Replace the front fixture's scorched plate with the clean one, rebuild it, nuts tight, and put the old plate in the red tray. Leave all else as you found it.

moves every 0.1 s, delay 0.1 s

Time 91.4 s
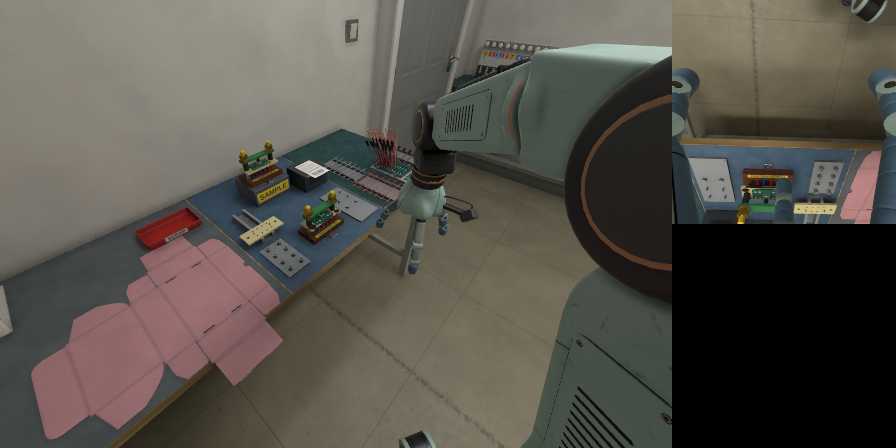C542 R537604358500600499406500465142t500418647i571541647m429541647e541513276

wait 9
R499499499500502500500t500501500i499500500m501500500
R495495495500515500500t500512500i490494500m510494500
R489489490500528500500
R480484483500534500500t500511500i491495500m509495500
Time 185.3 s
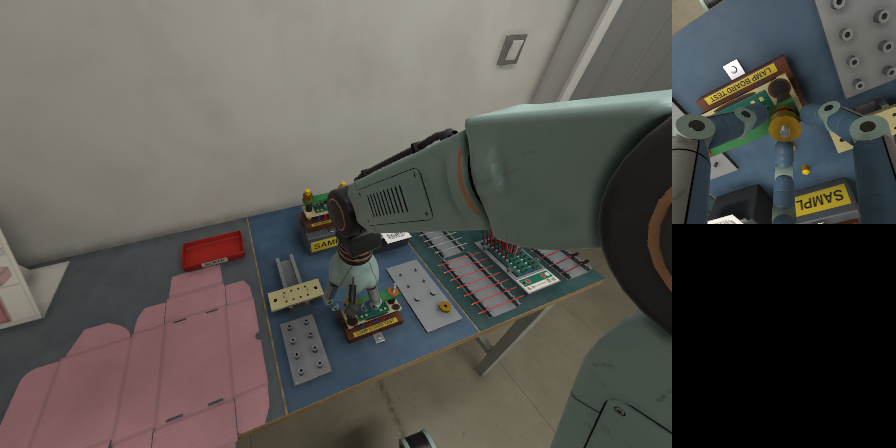C542 R504624331500600500423500564032t500476646i521513646m479512647e538511268

R500500500500511500500
hold
hold
R500500500500498500500t500505500i497497500m504497500
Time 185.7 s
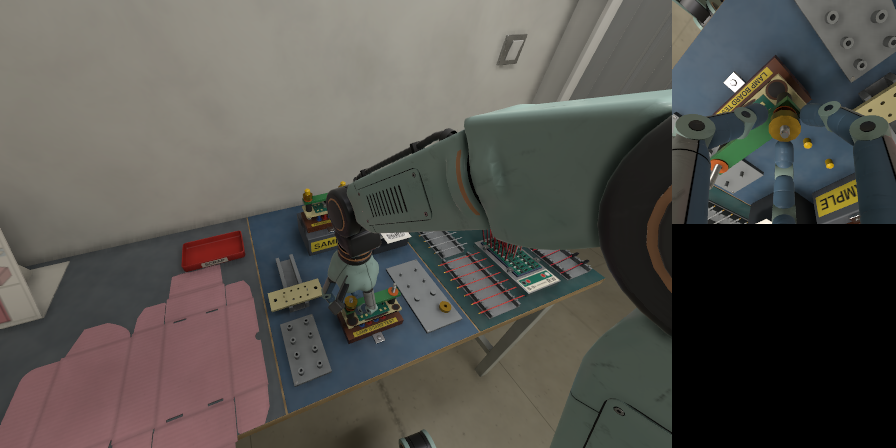C542 R504624331501600500435500576032t500476646i521513646m479512647e538511268

R500500500500497500500
R500500500500496500500t500505500i496497500
R500500500500495500500i496498500m504498500
R500500500500492500500t500499500i500501500m504498500
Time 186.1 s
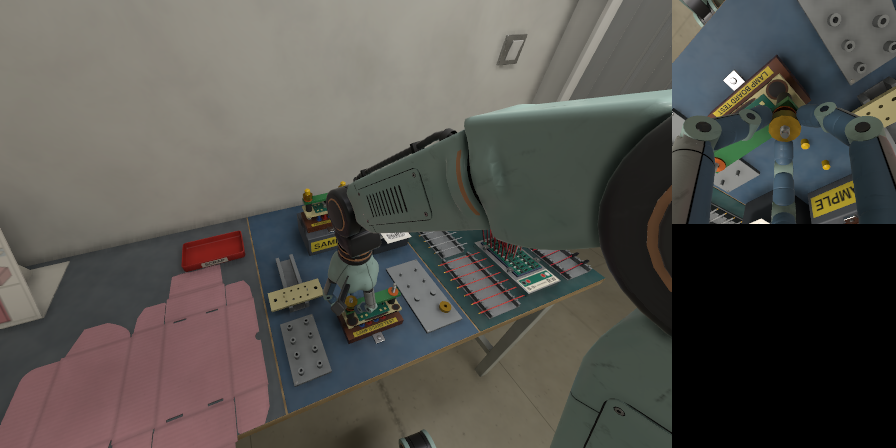C542 R504624331501600500432500573025t500480647i518510647m482510647e538511268

R500500500500487500500t500501500i499499500m501500500
R500500500500476500500t500506498i494496497m506497497
R500500500500465500500t500509496i489493495m510495494
R500500500500457500500t500507497i491494496m509496496
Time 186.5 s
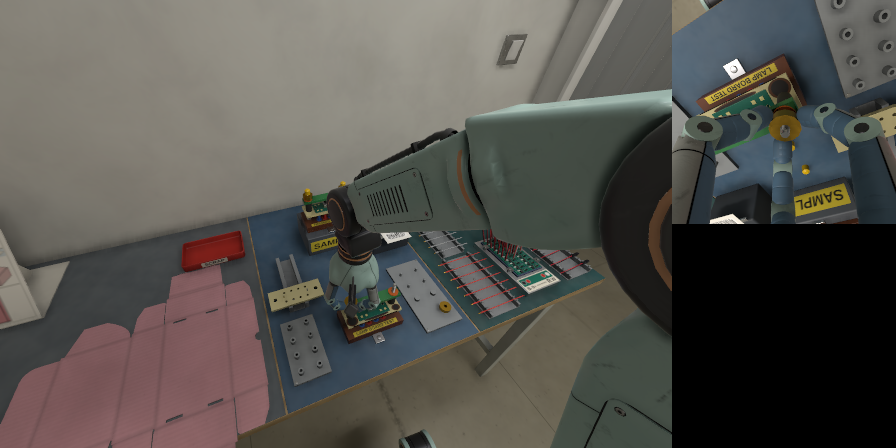C542 R504624331500600500418500557024t500481647i518511647m483509647e538511268

R500499500500451500500t500507497i490493495m510496495
R500499499500449499500t500507497m511496495
R500499499500449499500t500508496i489492494m512495494
R500499499500449500500t500509496i487491493m514495493
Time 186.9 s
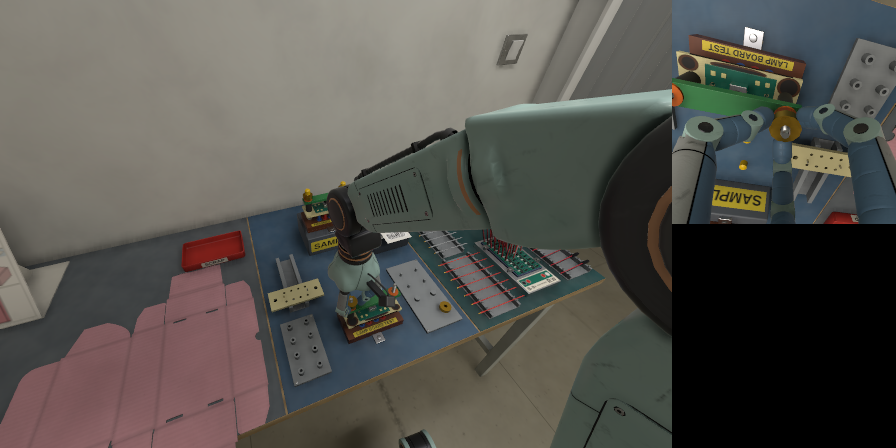C542 R504624331500600500402500482022t500482646i516511646m483508646e538511268

R500498499500448500500t500510496
R500498499501449500500
R501498499501449500500m515495493
R501498499500448499500
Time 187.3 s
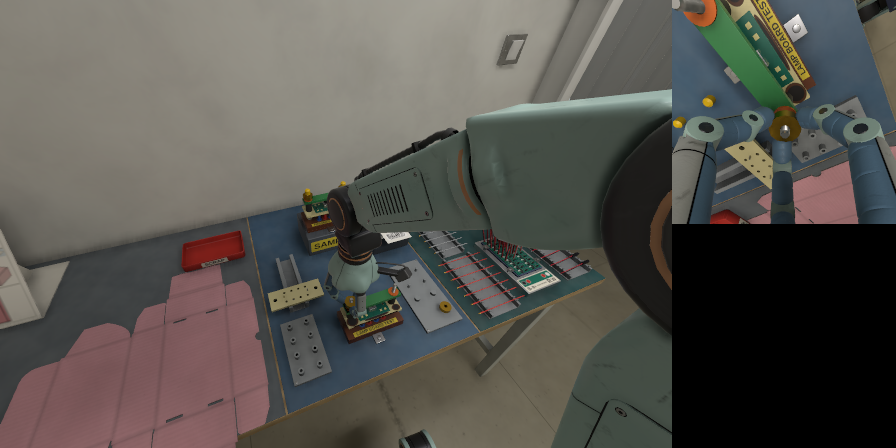C542 R504624331500600500442500419021t500482646i516511646m483508646e538511268

R501498500500449499500
R501498500500448500500
R501498499500453500500
R501498500500470500500
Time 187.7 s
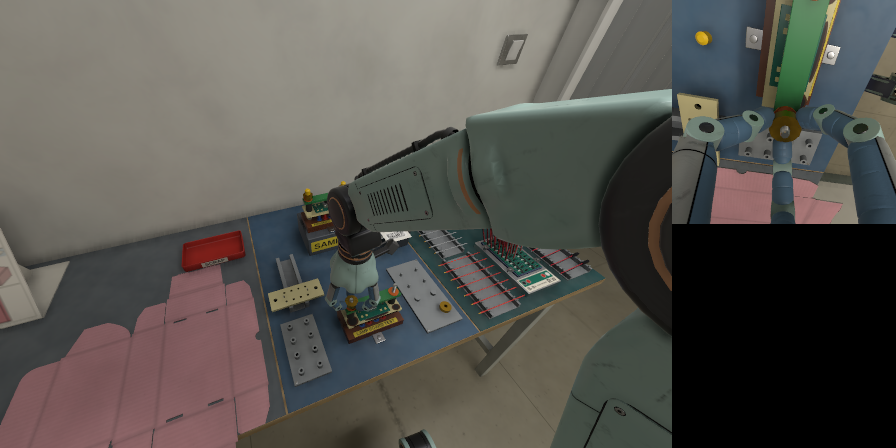C542 R504624331500600500513500401021t500482646i516511646m483508646e538511268

R501499500500489500500
hold
hold
R501494500
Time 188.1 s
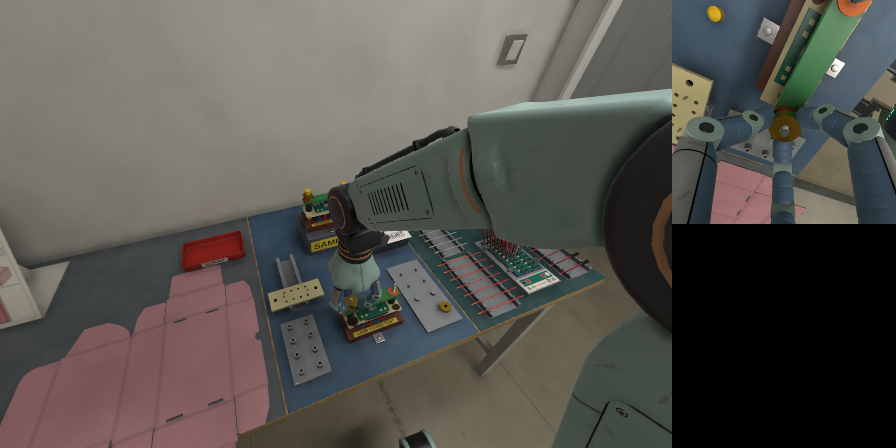C542 R504623331500600500531500405021t500482646i516510646m483508646e538511268

R501488500
R501481500
R502477500500504500500
R510478501500520500500t500510495i487491493m515496493
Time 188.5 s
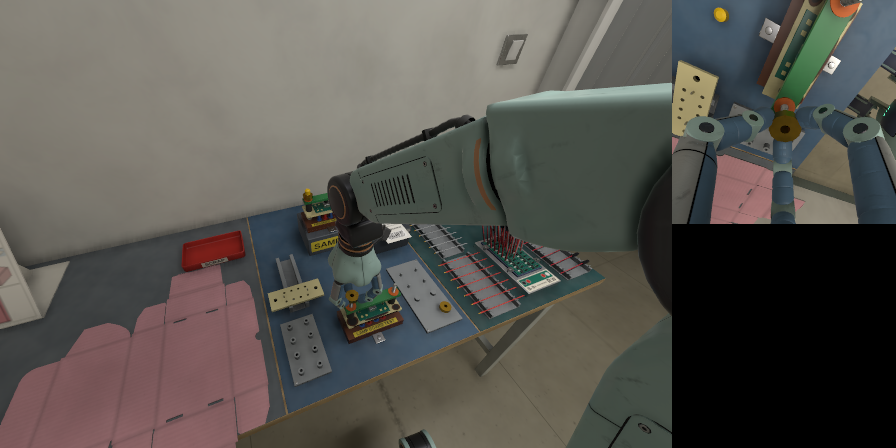C542 R504619331500600500531500405021t500482646i516510646m483508646e540510266

R518482502500538500500
R528489504500547500500
R536495505500548500500m512495494
R540499505500548500500
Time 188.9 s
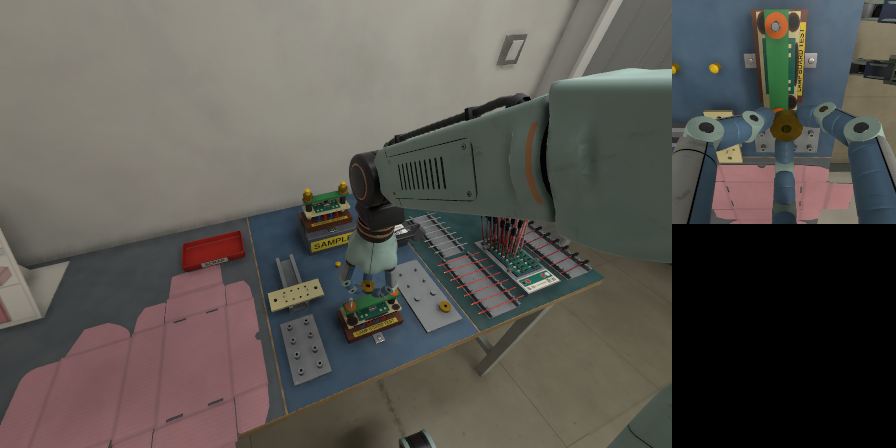C542 R514611332499600500475500403021t500483646i518510647m485509646e542509260

R539500505500548499500
R539501505499548499500
R539504505500548500500t500509496i485492492m512494494
R538509505500547500500
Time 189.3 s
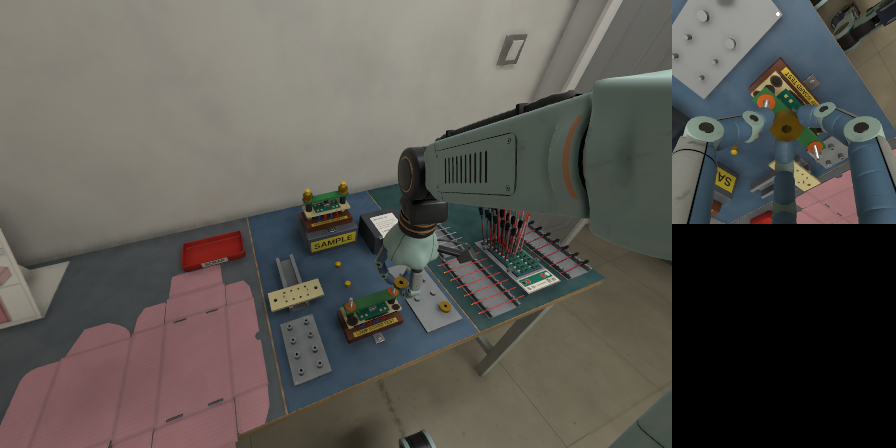C542 R531611335500600500417500444021t500483646i518510647m485509646e542508258

R536515505500548499500
R532523505500548499500
R526528504500548500500
R520534502500549500500
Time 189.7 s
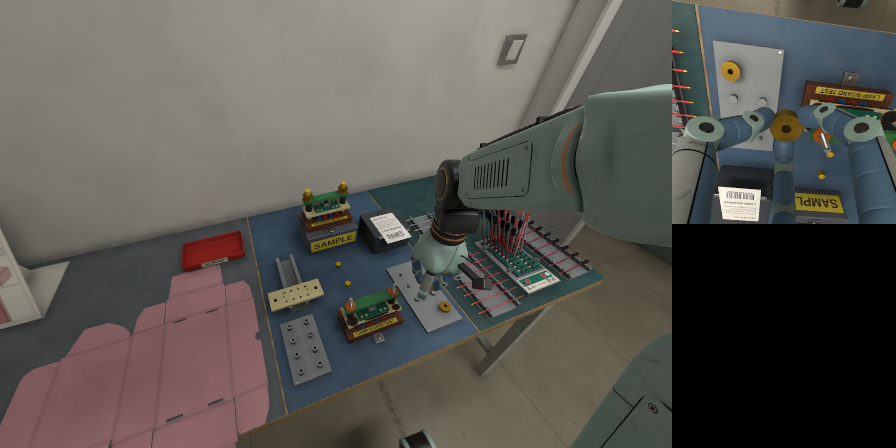C542 R545619337500600500401500512021t500483646i518510647m485509646e542509262

R514536502500547500500i484493492m512494494
R510538502500547500500
R506536501500546500500
R503529500500538500500
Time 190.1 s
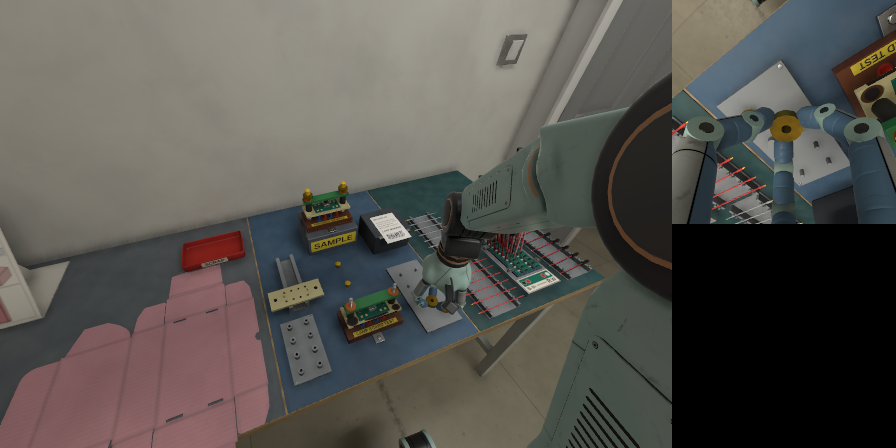C542 R551635338500600500433500574021t500483646i517511646m484509646e542512273

R501522500500529500500
R500511500500516500500
hold
R500500499
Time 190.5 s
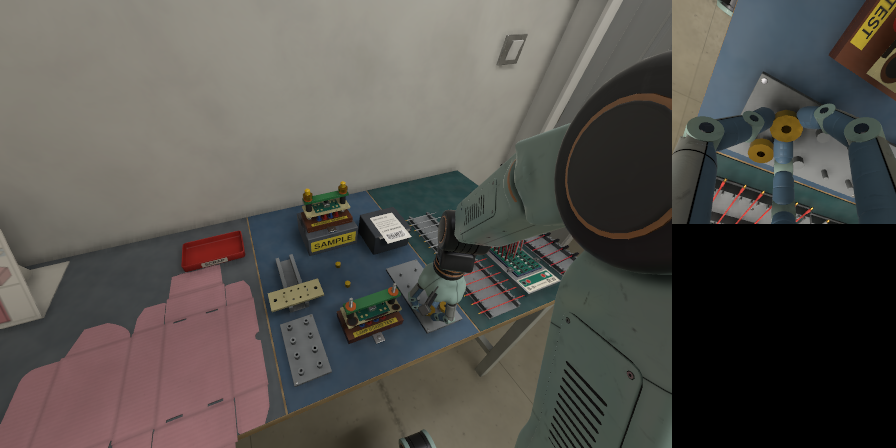C542 R551643338500600500463500593021t500483646i517511646m484508646e543515281

hold
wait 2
R501501500
R501504500
R501507500
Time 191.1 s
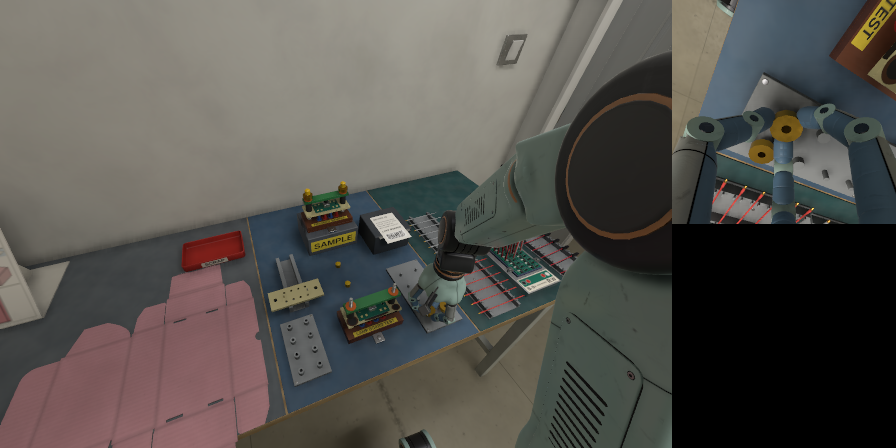C542 R552643337500600500463500593021t500483646i517511646m484508646e543515281

R500509500
R500506500
hold
hold
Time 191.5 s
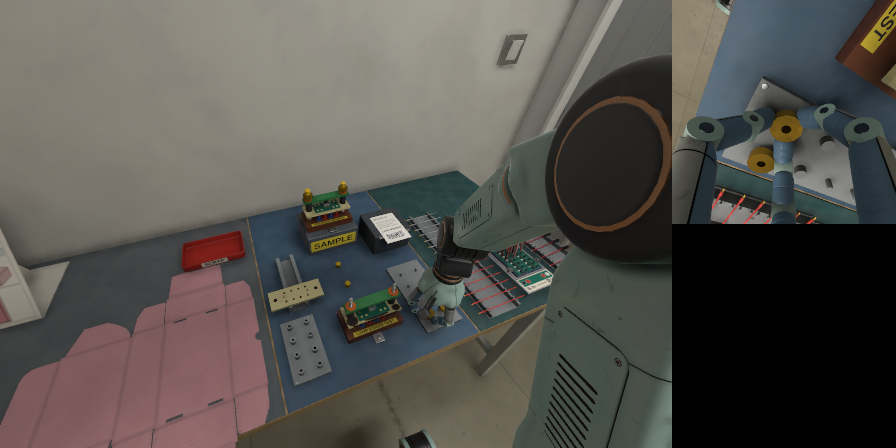C542 R552646337500600500463500593021t500483646i517511646m484508646e543516283

Rt500504498i492496496m506498497
R500499500t500499500i500499500m501500500
Rt500498500i502501500m498501500
Rt500496500i503502500m497502500
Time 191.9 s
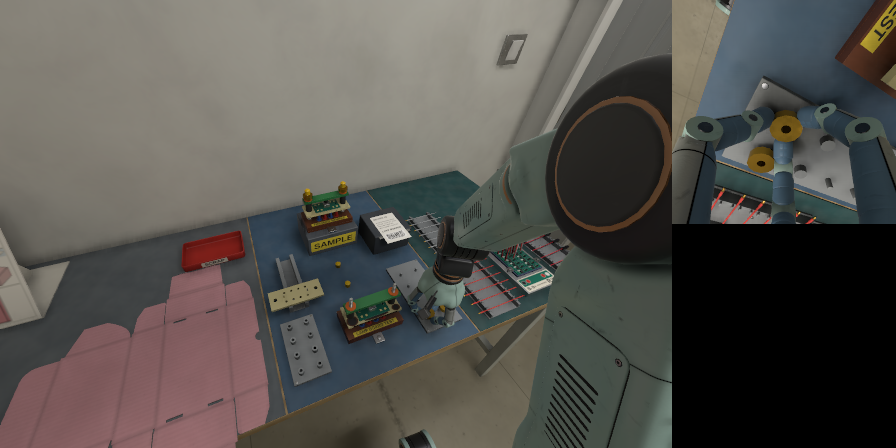C542 R552646337500600500463500593023t500481646i518511647m483509646e543516283

Rt500489500i509505500m491506500
Rt500481500i516509500m484510500
R500496500i513507500
R500490500t500490500i508504500
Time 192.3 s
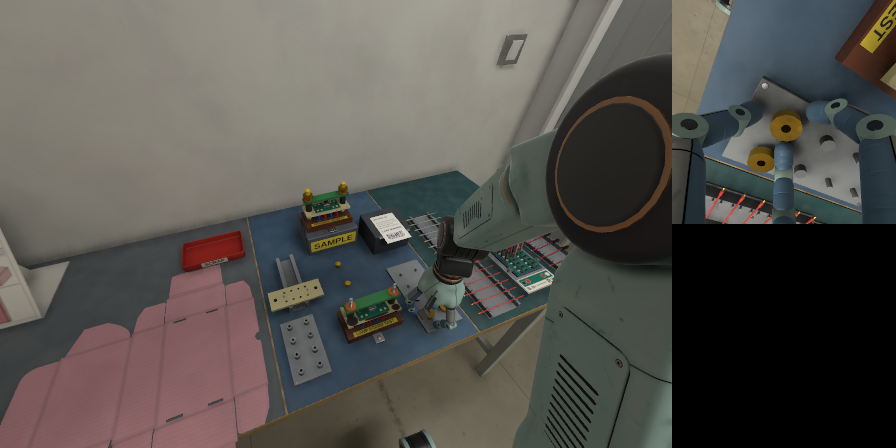C542 R552646337500600500463500593048t500468646i528517647m473515646e543516283

R500484500m496502500
R500479500
R498468500
R494457500
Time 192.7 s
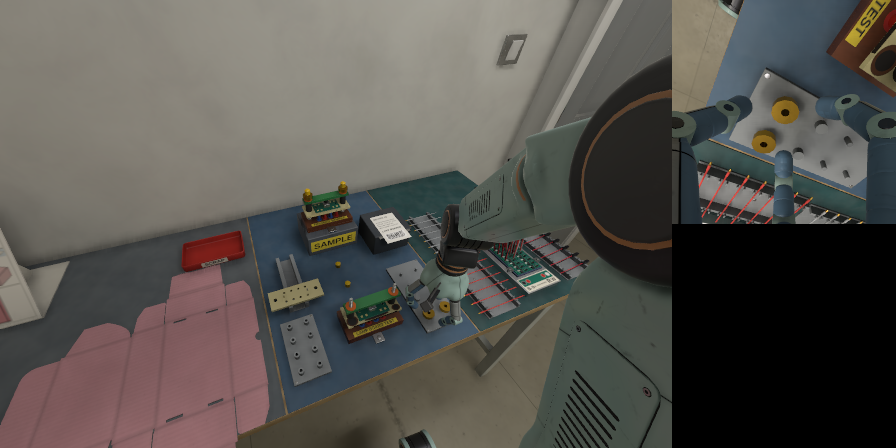C542 R552638337500600500463500593061t500461646i533520647m467519646e543514278

R487453500
R481460499
R472469500
R464477501
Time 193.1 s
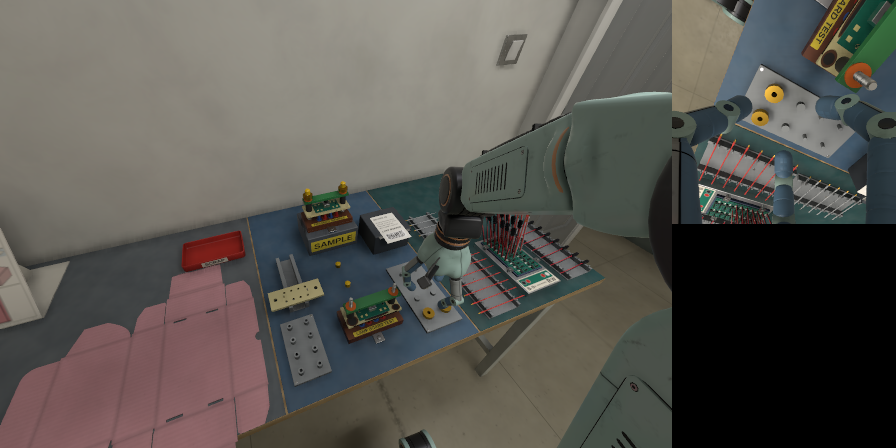C542 R545619337500600500463500593061t500461646i533519647m467519646e542510265

R457488500
R453496500
R452501501
R458504501
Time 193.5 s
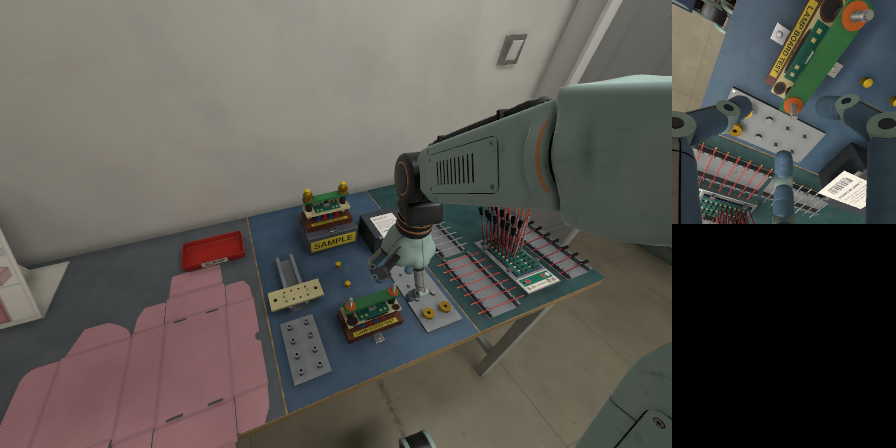C542 R526615337501600500463500593061t500461646i533520647m467519646e541509262

R471511500
R486518500
R495521500
R498520501
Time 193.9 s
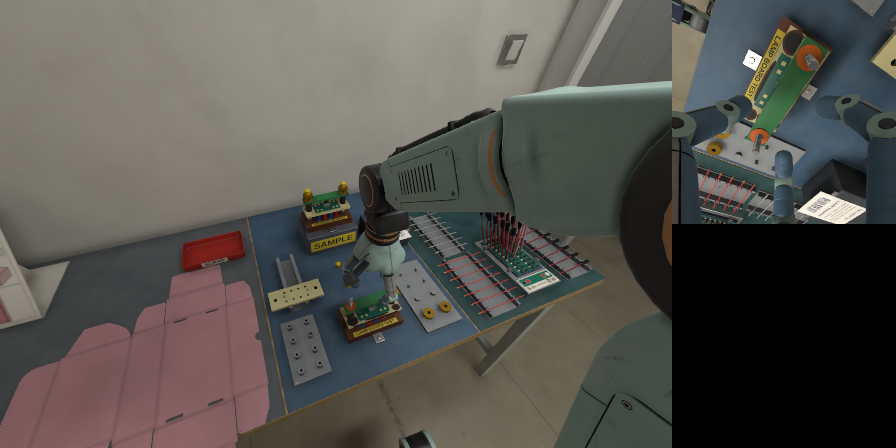C542 R516620337501600500463500593061t500461646i533520647m467519646e540510267

R500511500
R500504500
hold
R500500500
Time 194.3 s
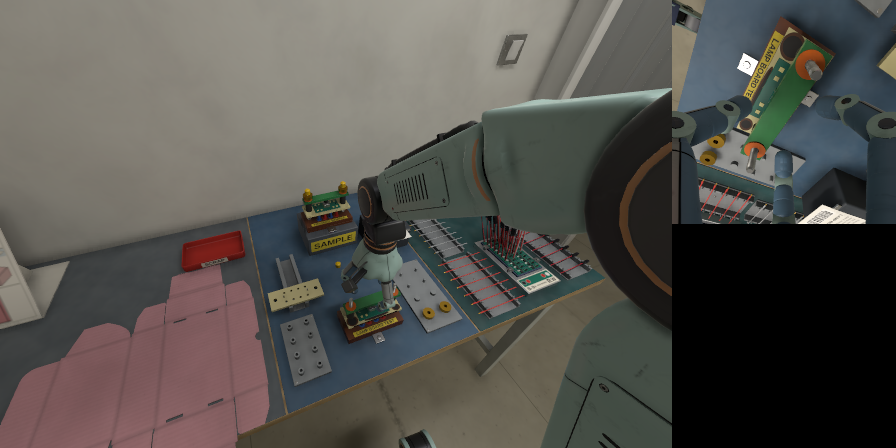C542 R516624337500600500463500593061t500461646i533520647m467519646e539511270

Rt500504500i497498500m503498500
R500504500t500503500i495497499m504498500
R499508500t500503500i497498500m503499500
R499510500t500503499i495497499m505498499
R499509500t500500501i501500500m500500501
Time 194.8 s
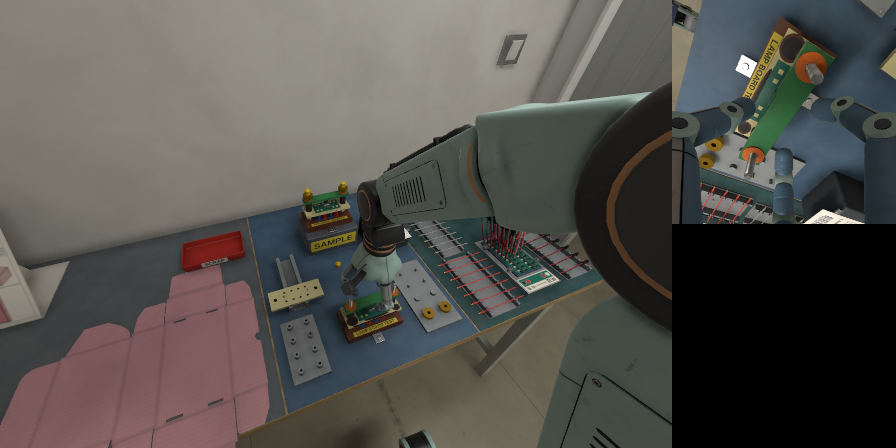C542 R515626337500600500463500593054t500465646i529517646m470517646e538512271

R500507499t500500501
R500504499m499501501
hold
hold
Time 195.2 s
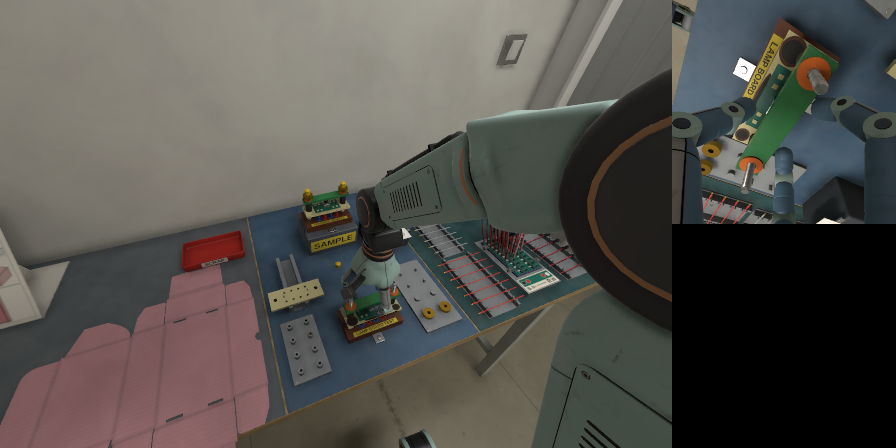C542 R515629337500600500463500593054t500465647i530517646m470518647e538512273

hold
Rt500512499i490494500m510494499
R501500501
Rt500506499m505497499
Rt500504500m504497500
Rt500502499i498499499m502498499
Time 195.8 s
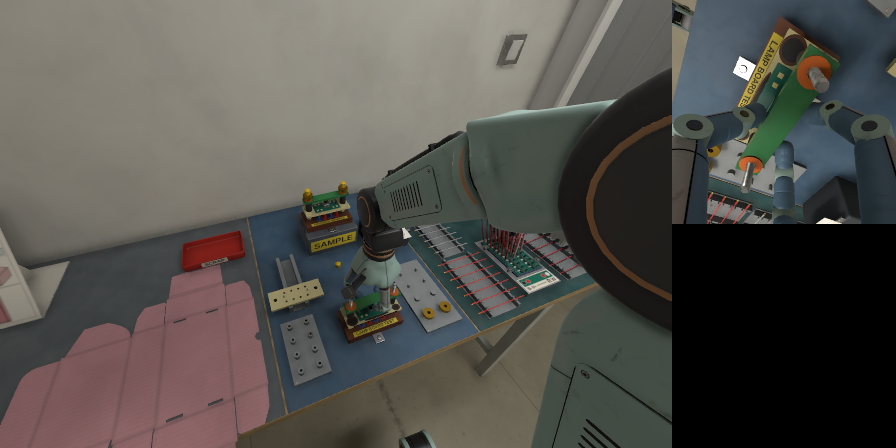C542 R516629337500600500463500593035t500474646i522513646m478513646e538512273

Rt500506498i495497497m507496497
Rt500508497i492495496m508495496
Ri493495497
Rt500508497m505496498
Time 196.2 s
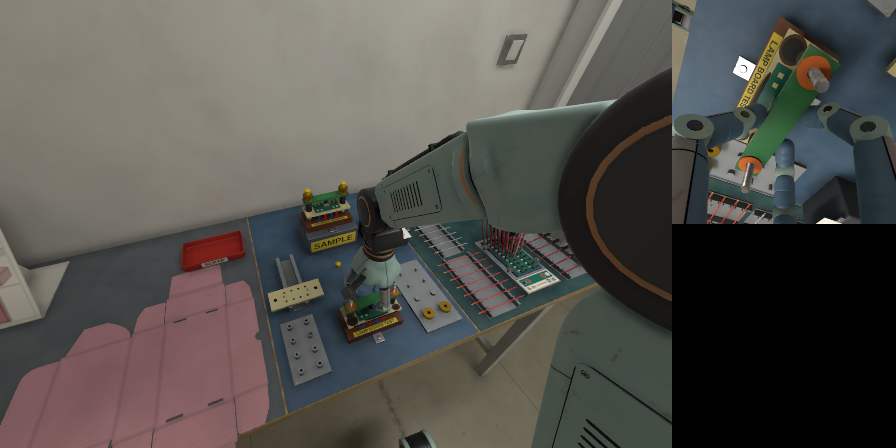C542 R516629337500600500463500593029t500476646i518512645m482512645e538512273

Ri497495499m503496499
hold
Rm502495499
hold
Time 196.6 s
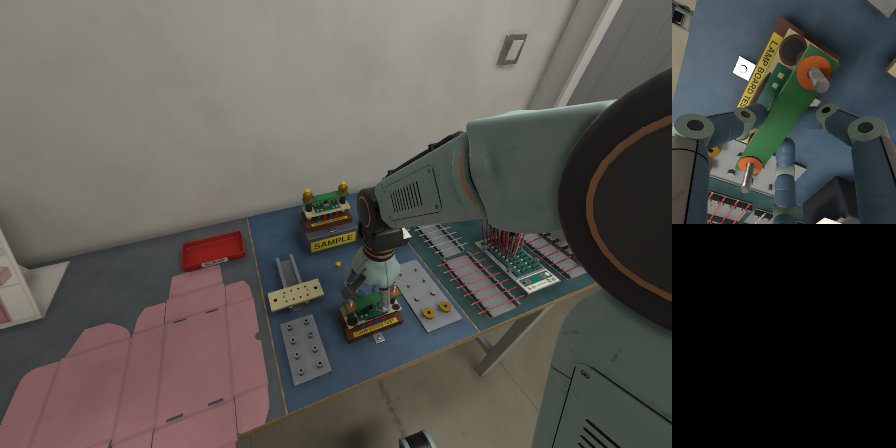C542 R516629337500600500463500593028t500476646i517512645m483512645e538512273

R500496500
R500492500
R500488500i498494498
R500486500
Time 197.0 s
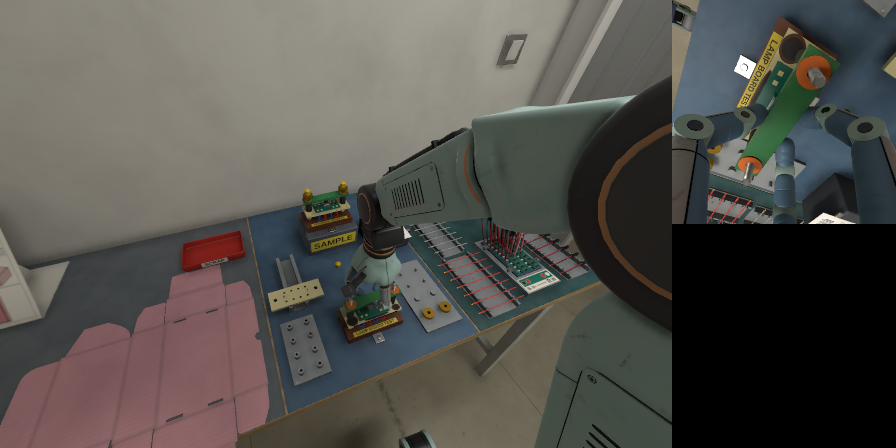C542 R515627337500600500463500593028t500476646i517511645m483511645e538512272

R500485500
R500483499i495496498m505496498
R500482500
R499483500
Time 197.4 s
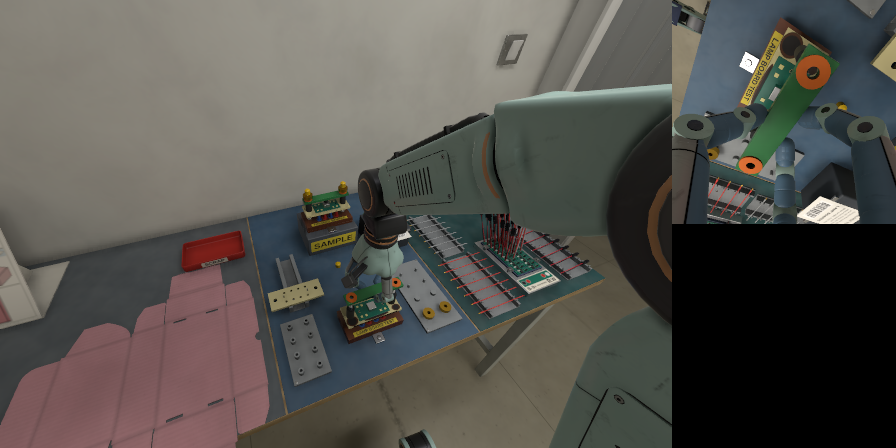C542 R516620337500600500463500593028t500476646i517511645m483511645e539511268

R492484504
R483485509
R472490515
R463495519
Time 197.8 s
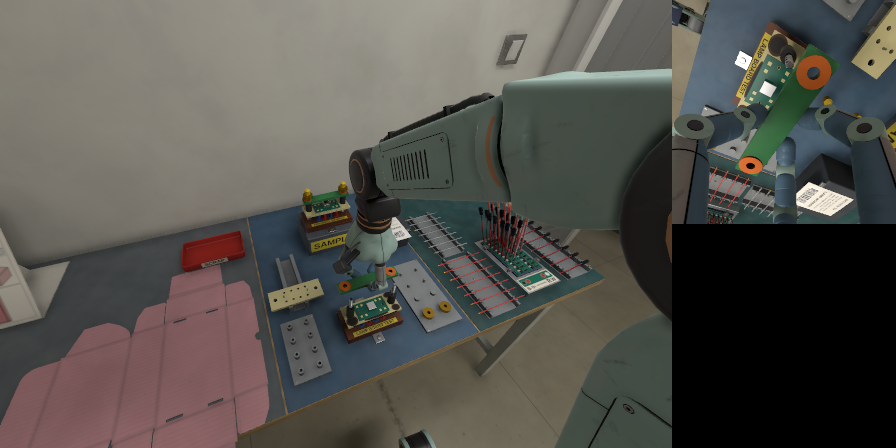C542 R510613340500600500463500593027t500476646i516512645m484512645e540510267

R460499522
R459500522i497495498m503495498
R459500522
R459500522
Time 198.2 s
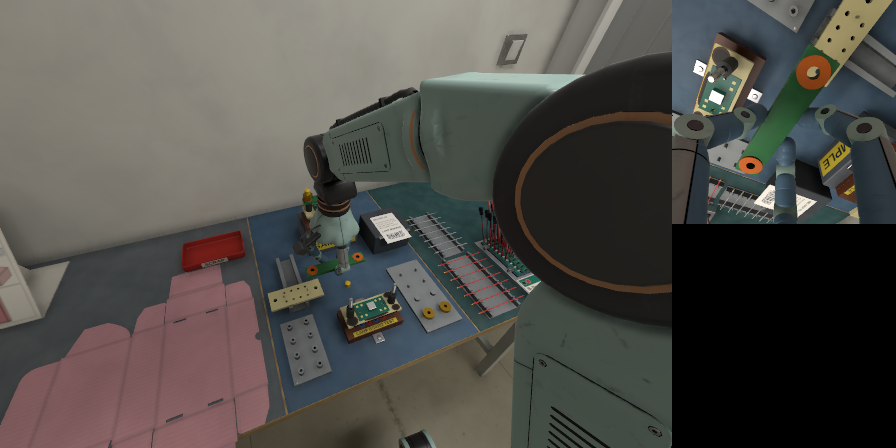C542 R493612349501600500463501593027t500476646i516511645m484512645e533515278

R458500522
R459500522
R461500524
R462500528
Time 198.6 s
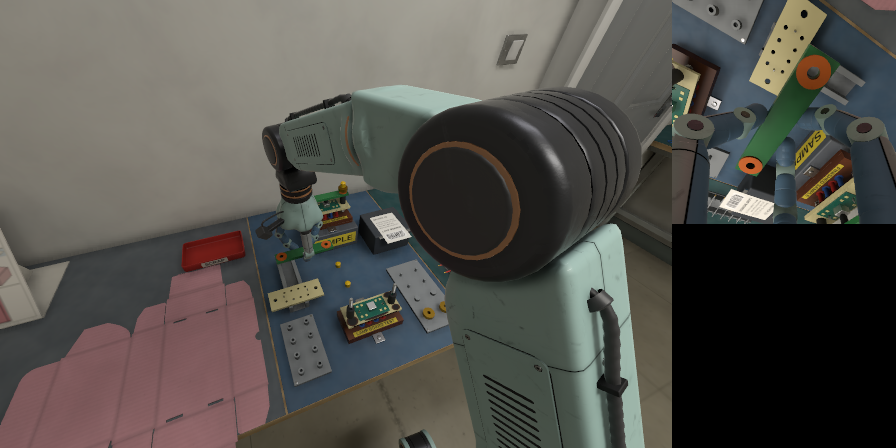C542 R475612359501600500463501593027t500476646i516511645m484511645e523522289

R468501532
R475502534
R483508532i498494498m502494498
R489518528
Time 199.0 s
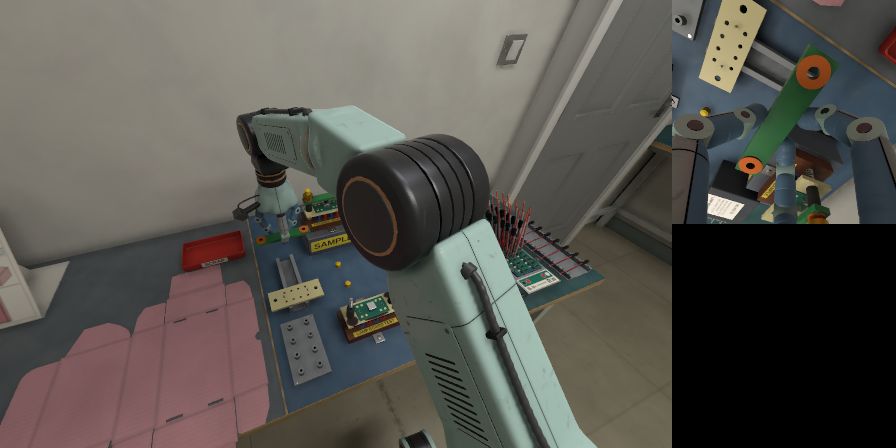C542 R462613372501600500463501593027t500476646i516511645m484511645e513535301

R493531521
R495540514
R497544508
R499542504500501501500i496497498m504496498
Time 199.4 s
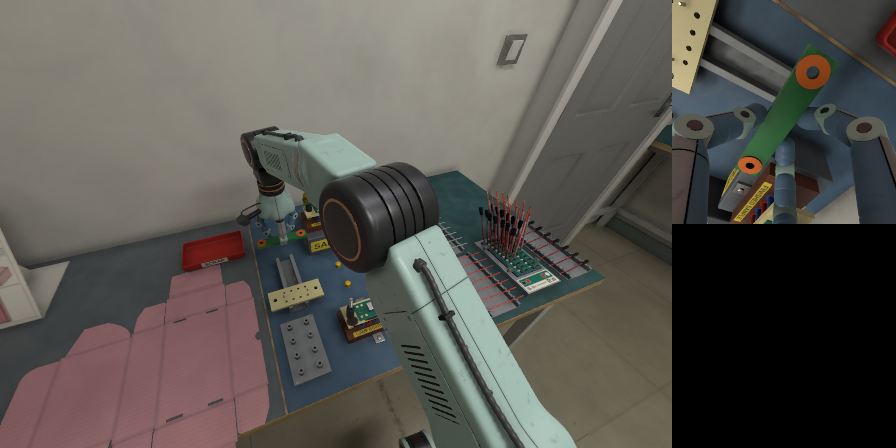C542 R459625380501600500463501593027t500475646i517511645m484511645e508547310

R500533502
R500524501
R500512500501500500500
R500503500
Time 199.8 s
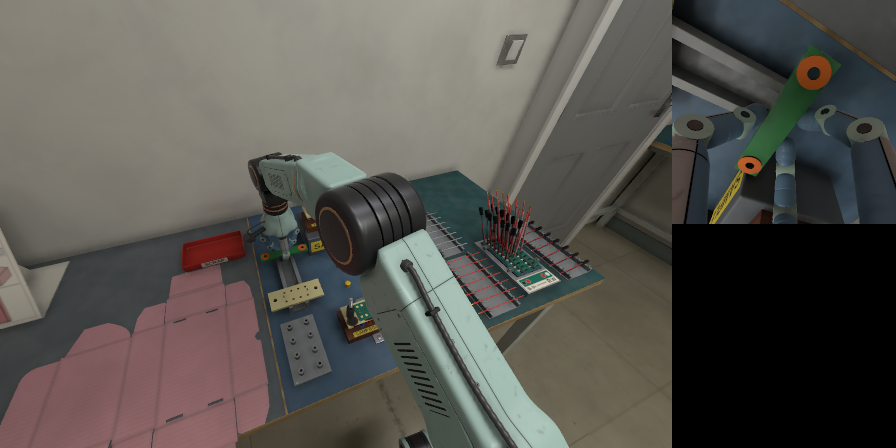C542 R459641381500600499464501593027t500476646i516512645m484511645e506552313

hold
Ri497495498
hold
R499502500498499499500
R499505500497499498500
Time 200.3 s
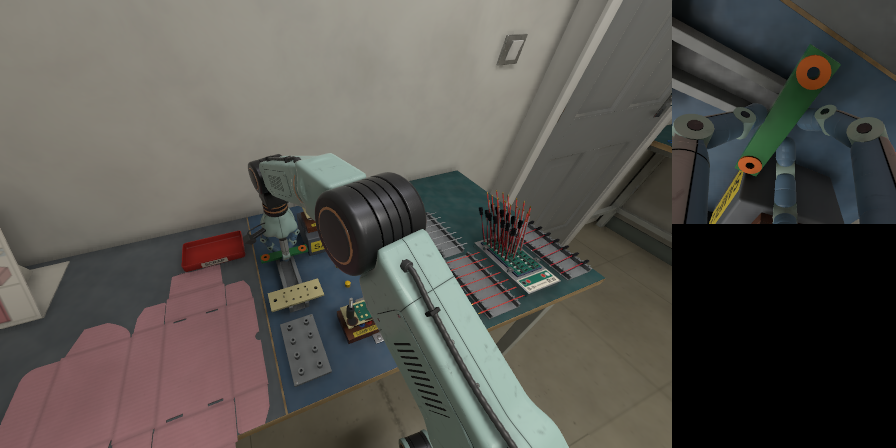C542 R459641381500600500464500593027t500476646i516512645m484511645e506552313

R499509500
R500509500
R500506500
R500502500499500500500
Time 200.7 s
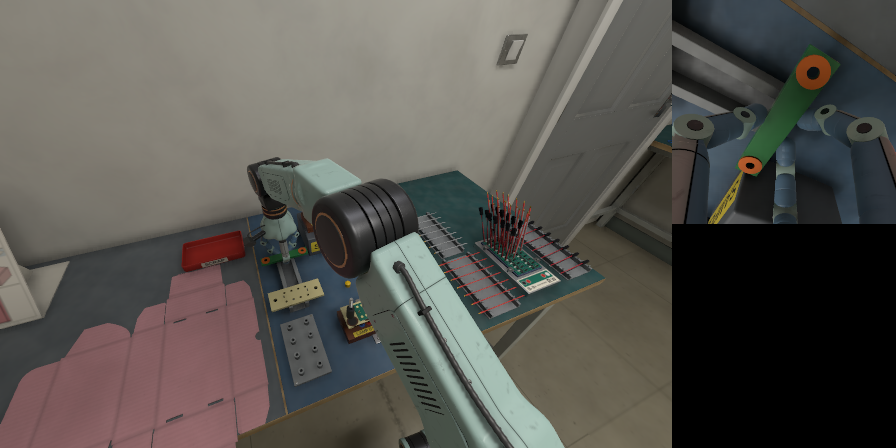C542 R458644381502600497463503593027t500476646i516511645m484511645e505555314

hold
R500500500500500500500
hold
hold
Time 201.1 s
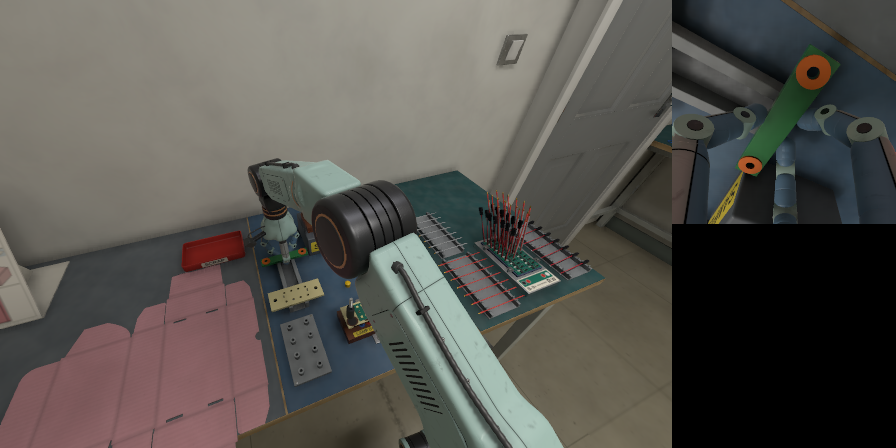C542 R458644381502600497463504593027t500476646i516511645m484511645e505556314

Rt500506498i498496498m503496498
R500499500t500502500i499499500m501499500
Rt500499500i501501500m499501500
Rt500497500i503502500m497502500
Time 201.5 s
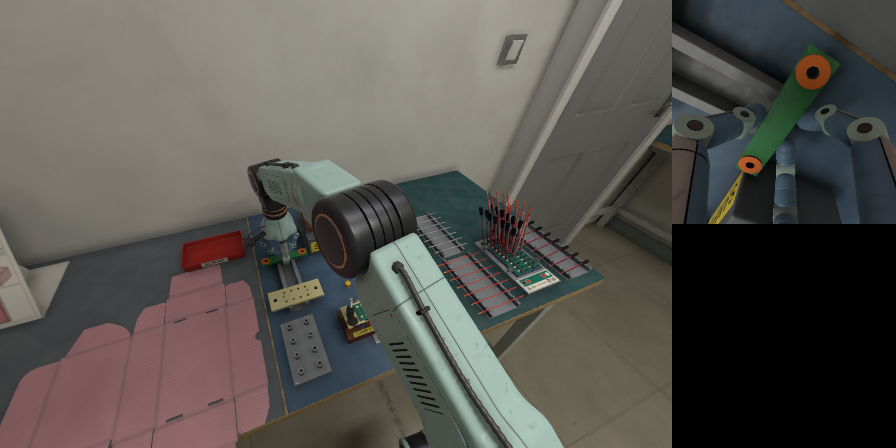C542 R458644381502600497463504593028t500475647i516512645m484512645e505555314

Rt500495499i505502500m495502500
R500499500t500491500i511505501m489505501
R500495500t500494500i510504501m490504501
R500490500i508503501m492503501
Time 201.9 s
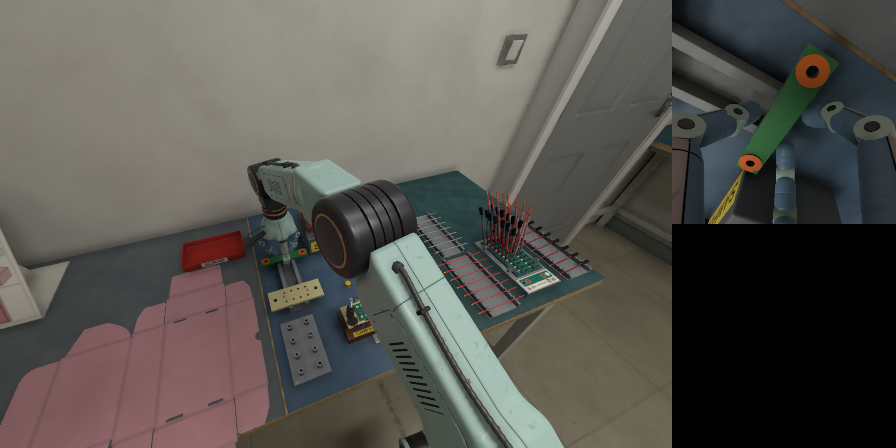C542 R458644381502600497463504593042t500468646i523515645m477515645e505555314

R500484500i504501501m496501501
R501478500
R504468498
R508460495
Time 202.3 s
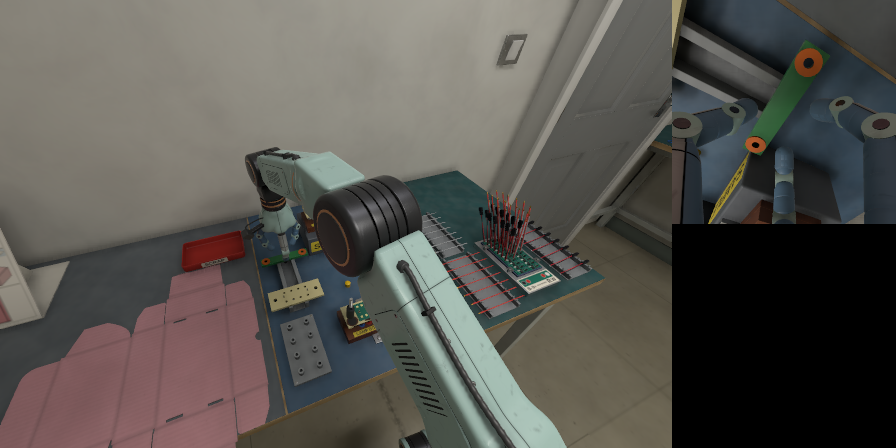C542 R459636381502600497463503593051t500466646i529517646m471517646e505553313

R514460491
R522466487500500500500
R530474482
R536480479500500500500
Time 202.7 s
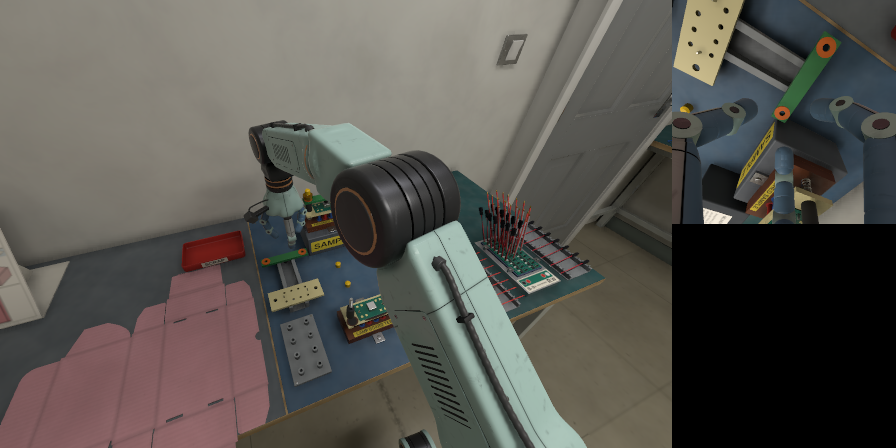C542 R466620376501600498463503593051t500466646i529517646m471517647e511542308

R540487476
R542492475500500500500
R544496474
R544499474500500500500
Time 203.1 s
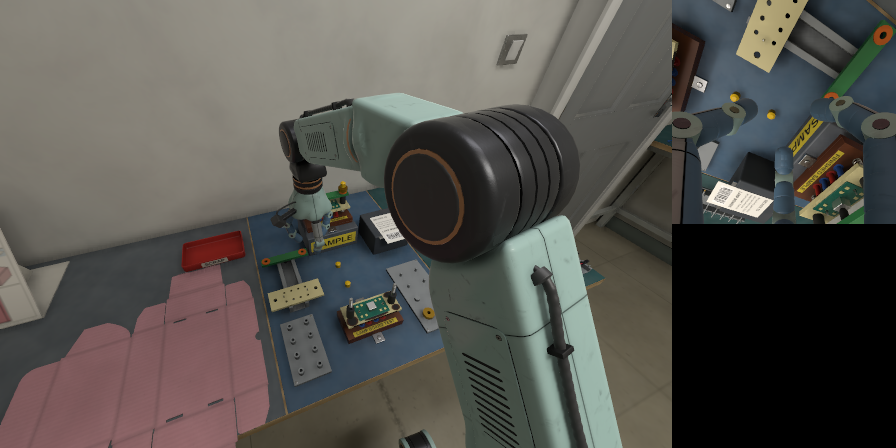C542 R484615366501600498463502593051t500466646i529517646m471517647e522527296

R544500474
R544500475500500499500
R544500475
R544500474
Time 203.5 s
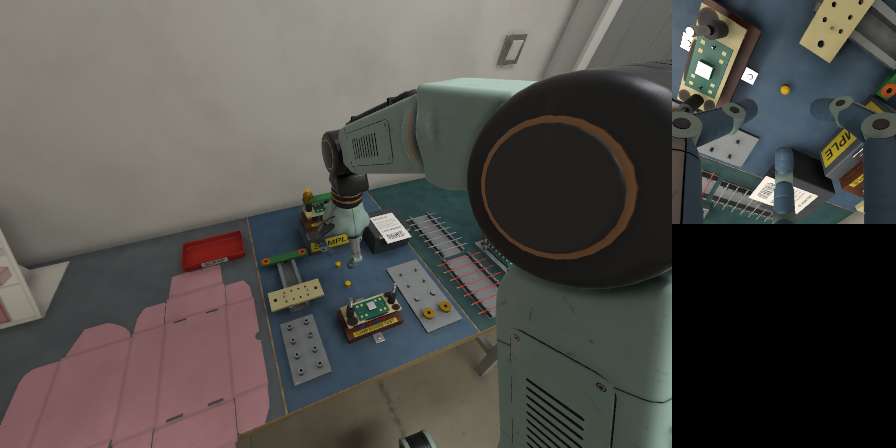C542 R503615355501600499463501593051t500466646i529517646m471517647e532517284

R544500474500500500500
R543500475
R537503478
R529507483500500499500
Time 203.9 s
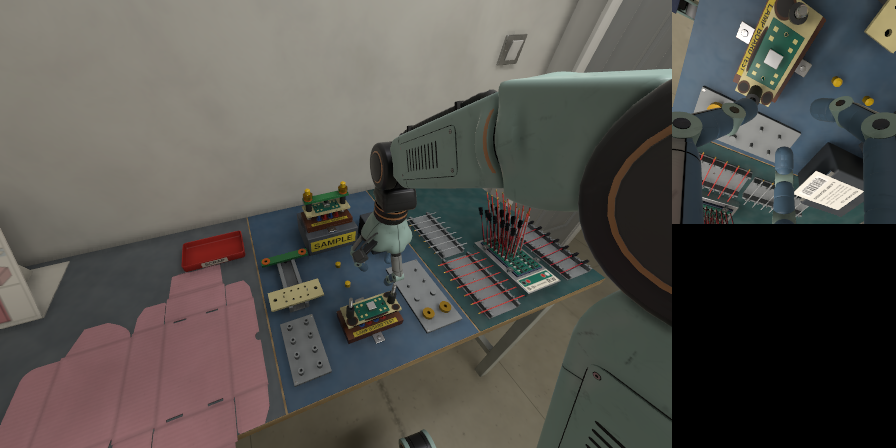C542 R520615346500600499463501593051t500466646i529517646m471517647e539512271

R518517490
R507524497
R501525500500500500500
R500521500
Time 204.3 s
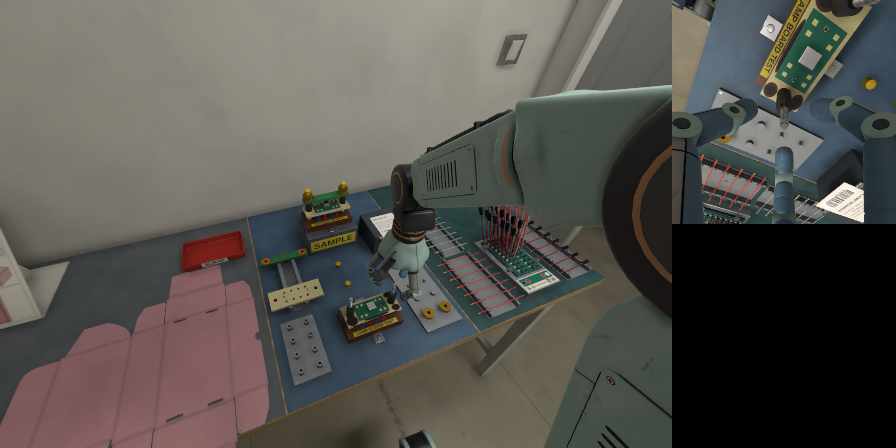C542 R528623341500600499463501593051t500466646i529517646m471517647e540511269

R500512500
hold
R500500500
hold
Rt500504500i496497500m504497500
R500503499
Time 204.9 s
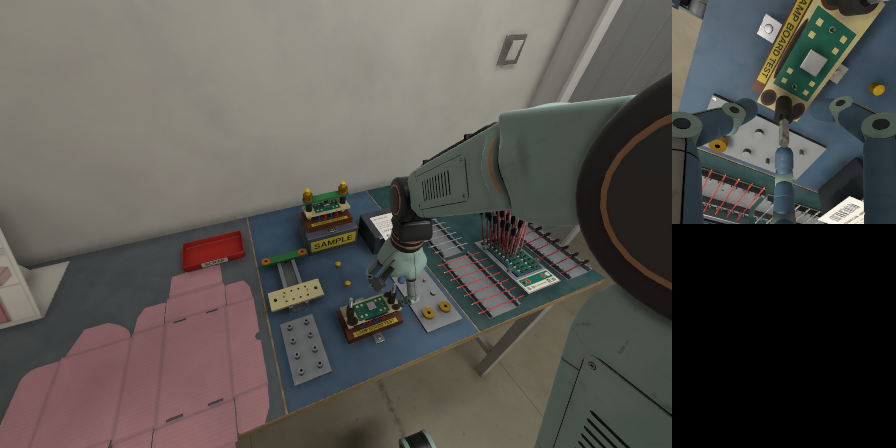C542 R528627341500600500463500593051t500466646i529517646m471517647e540512272

R499506499t500504500m504497500
R499508499t500504500i496498500m504498500
R499508499t500504500i496498500m504498500
R499507500t500504500i496498500m504498500
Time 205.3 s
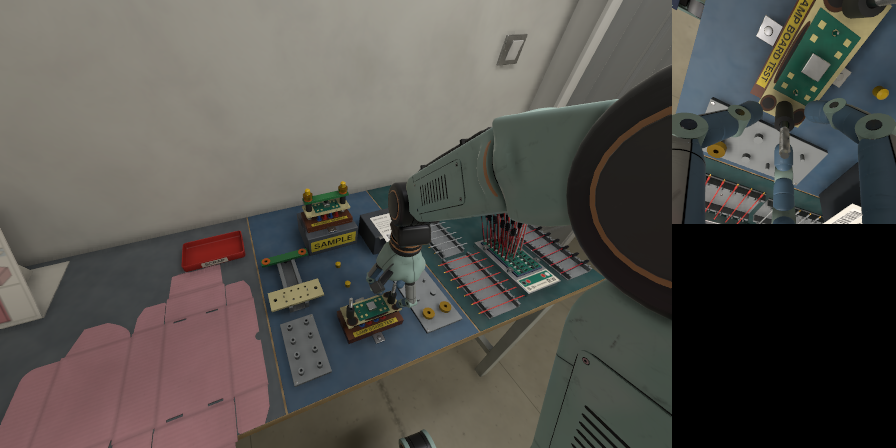C542 R528629340500600499463501593041t500471646i525514646m475514647e540512273

R500506500t500504500i496498500m504498500
R500504500t500504500i496498500m504498500
R500503500t500504500i496498500m504498500
Rt500504500i496498500m504498500
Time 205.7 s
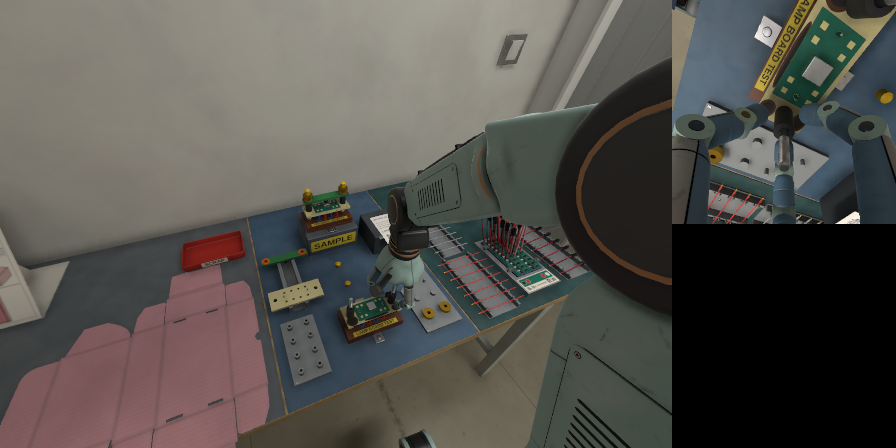C542 R528632340500600500463500593030t500477646i520512647m480511647e539513275

Rt500504500i496497500m504497500
Rt500504500i496497500m504497500
Rt500504500i496497500m504497500
Rt500504500i496498500m505498500
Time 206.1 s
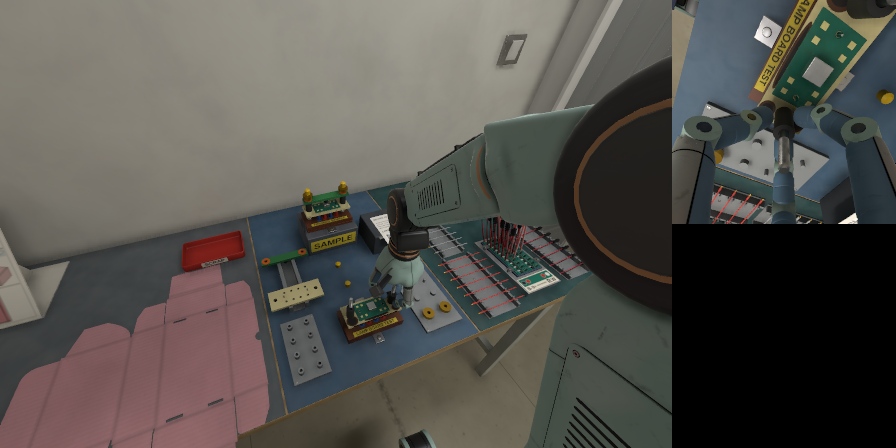C542 R528632340500600500463500593020t500481646i515509647m485508647e539513275

Rt500504500i495498500m505498500
Rt500504500i495498500m505498500
Rt500501499i496498498m503498498
Rt500503498i494496496m506496496
